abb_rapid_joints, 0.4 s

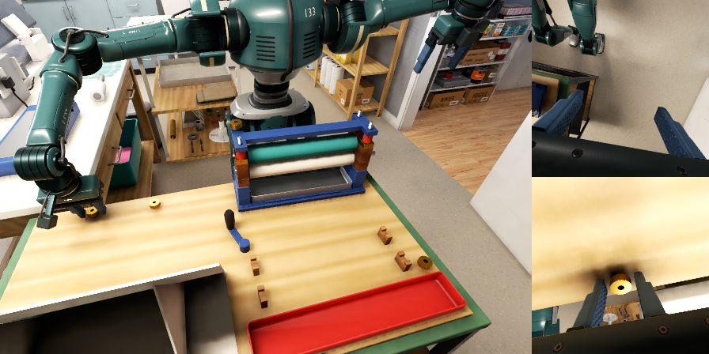R joints 99 73 -123 70 -80 86 -6, 370 -568 28, -31 0 -95, 0 -100 0, 37. L joints 133 72 -111 113 120 -115 44, 317 345 277, -25 0 -97, -1 100 0, 94. Torso joints 405. Base. Camera 934 -265 548, -73 18 -66, 25 97 -1
T_ROB_R: MoveAbsJ [98.6,72.8,-123.0,69.9,-80.2,85.7,-5.5], vmax, fine, tool0;
T_ROB_R: g_MoveTo 37.0;
T_ROB_L: MoveAbsJ [133.0,72.3,-111.3,112.6,119.9,-114.5,44.2], vmax, fine, tool0;
T_ROB_L: g_MoveTo 94.4;
Set_torso [405.2];
Set_base [0.0,0.0,0.0];

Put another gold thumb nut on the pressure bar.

T_ROB_R: MoveAbsJ [98.7,72.8,-122.9,69.9,-80.2,85.7,-5.5], vmax, fine, tool0;
T_ROB_R: g_MoveTo 16.8;
